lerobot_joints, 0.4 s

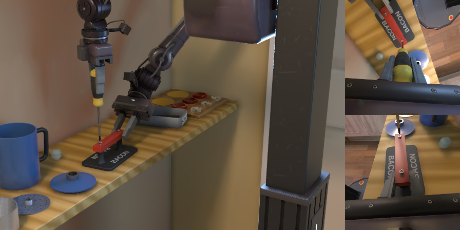R joints 62 37 -118 73 -8 37 -140, 432 -59 903, -9 83 -56, 99 11 0, 25. L joints 111 13 -129 107 -52 11 -119, 420 51 1071, 0 0 -100, -87 49 0, 28. Torso joints 926. Base. Camera -477 1168 1500, 48 -81 -33, -86 -52 1
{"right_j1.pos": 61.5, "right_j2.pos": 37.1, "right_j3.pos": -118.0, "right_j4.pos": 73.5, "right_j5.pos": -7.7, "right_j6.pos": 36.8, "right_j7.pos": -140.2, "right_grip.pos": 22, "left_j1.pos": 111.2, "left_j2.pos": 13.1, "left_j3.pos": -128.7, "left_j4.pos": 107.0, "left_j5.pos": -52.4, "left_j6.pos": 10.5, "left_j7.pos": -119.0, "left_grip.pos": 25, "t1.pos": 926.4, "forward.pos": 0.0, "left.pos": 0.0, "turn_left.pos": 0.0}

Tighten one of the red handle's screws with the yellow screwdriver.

{"right_j1.pos": 61.5, "right_j2.pos": 37.1, "right_j3.pos": -118.0, "right_j4.pos": 73.4, "right_j5.pos": -7.7, "right_j6.pos": 36.8, "right_j7.pos": -140.2, "right_grip.pos": 0, "left_j1.pos": 104.6, "left_j2.pos": 17.4, "left_j3.pos": -120.8, "left_j4.pos": 106.0, "left_j5.pos": -61.1, "left_j6.pos": 6.4, "left_j7.pos": -71.3, "left_grip.pos": 0, "t1.pos": 926.6, "forward.pos": 0.0, "left.pos": 0.0, "turn_left.pos": 0.0}
